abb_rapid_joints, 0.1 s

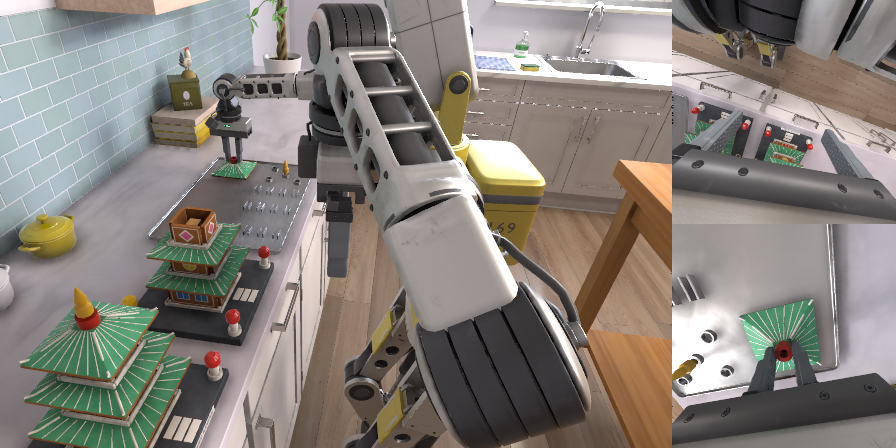R joints 93 58 -100 55 -85 85 -86, 510 -502 967, 0 -1 -100, 99 -13 0, 23. L joints 156 69 -98 128 -35 115 -110, 200 259 1233, 0 0 -100, 0 100 0, 110. Torso joints 438. Base. Camera 206 669 1516, -1 -84 -55, -100 -2 4
T_ROB_R: MoveAbsJ [93.0,57.7,-99.6,54.6,-85.0,85.3,-86.2], vmax, fine, tool0;
T_ROB_R: g_MoveTo 23.2;
T_ROB_L: MoveAbsJ [156.3,69.4,-98.0,127.9,-35.0,115.2,-109.9], vmax, fine, tool0;
T_ROB_L: g_MoveTo 110.0;
Set_torso [437.8];
Set_base [0.0,0.0,0.0];

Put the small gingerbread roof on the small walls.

T_ROB_R: MoveAbsJ [94.0,57.9,-99.4,55.2,-85.2,86.3,-85.8], vmax, fine, tool0;
T_ROB_R: g_MoveTo 21.1;
T_ROB_L: MoveAbsJ [156.4,69.5,-98.0,127.9,-35.0,115.2,-109.9], vmax, fine, tool0;
Set_base [0.1,0.0,0.0];
